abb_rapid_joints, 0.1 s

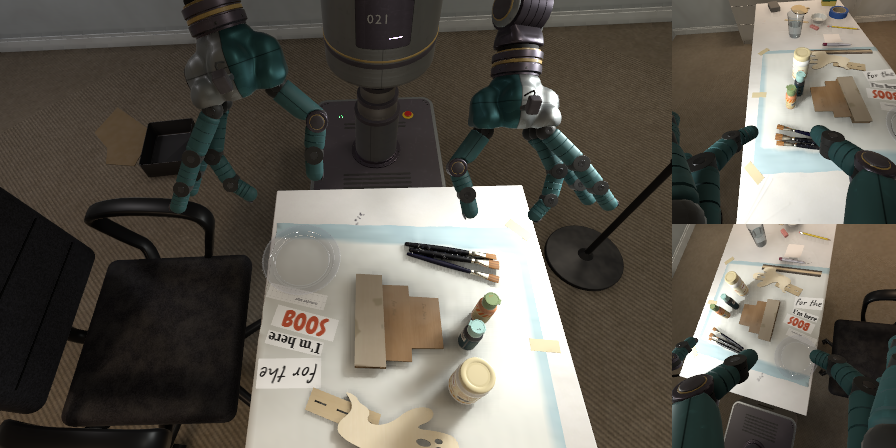R joints 11 31 2 118 47 2 19, 742 -205 285, 49 25 -84, 21 -96 -17, 90, tips 0 -61 232, 37 165 206, 0 58 235, -37 165 206. L joints 8 49 -2 129 4 -48 63, 730 202 165, 74 -4 -67, -8 -100 -3, 91, tips 0 61 232, 37 -164 206, 0 -58 235, -37 -164 206. Torso joints 180. Camera 1168 -68 808, -53 -6 -84, -2 100 -6
T_ROB_R: MoveAbsJ [11.2,31.0,1.7,118.4,47.0,1.7,18.6], vmax, fine, tool0;
T_ROB_R: g_MoveTo 90.0;
T_ROB_R: Set_thumb [0.0,-60.6,231.8];
T_ROB_R: Set_index [36.8,164.6,206.2];
T_ROB_R: Set_middle [0.0,57.7,234.6];
T_ROB_R: Set_ring [-36.8,164.6,206.2];
T_ROB_L: MoveAbsJ [7.9,49.4,-2.4,129.0,3.6,-48.1,63.5], vmax, fine, tool0;
T_ROB_L: g_MoveTo 90.6;
T_ROB_L: Set_thumb [0.0,61.1,231.7];
T_ROB_L: Set_index [36.8,-164.1,206.3];
T_ROB_L: Set_middle [0.0,-57.7,235.0];
T_ROB_L: Set_ring [-36.8,-164.1,206.3];
Set_torso [180.0];

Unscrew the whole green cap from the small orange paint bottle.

T_ROB_R: MoveAbsJ [20.0,34.4,17.2,121.4,43.8,-16.3,20.4], vmax, fine, tool0;
T_ROB_R: g_MoveTo 89.6;
T_ROB_R: Set_thumb [0.0,-60.2,231.8];
T_ROB_R: Set_index [36.9,164.9,206.6];
T_ROB_R: Set_middle [0.0,58.1,235.0];
T_ROB_R: Set_ring [-36.9,164.9,206.6];
T_ROB_L: MoveAbsJ [12.7,58.9,-0.5,125.9,-4.7,-62.9,66.3], vmax, fine, tool0;
T_ROB_L: Set_thumb [0.0,61.4,231.9];
T_ROB_L: Set_index [36.9,-164.8,206.4];
T_ROB_L: Set_middle [0.0,-57.8,235.5];
T_ROB_L: Set_ring [-36.9,-164.8,206.4];
